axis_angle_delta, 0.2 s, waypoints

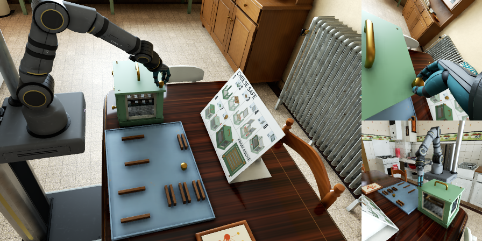R 500 136 229, -1 0 -100, 82 57 -1, 21, tips 12 23 105, 18 56 105, 3 57 105. Base. Camera 311 -773 889, 23 69 -69, 97 -24 8

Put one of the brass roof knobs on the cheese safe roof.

position: 0.0 0.1 0.0; rotation: -0.02 -0.01 -1.00 19.5; gripper: 0.6; thumb: 0.2 1.3 -0.3; index: -0.1 -0.8 -0.2; middle: 0.0 -0.4 -0.1
base: 0.0 0.0 0.0
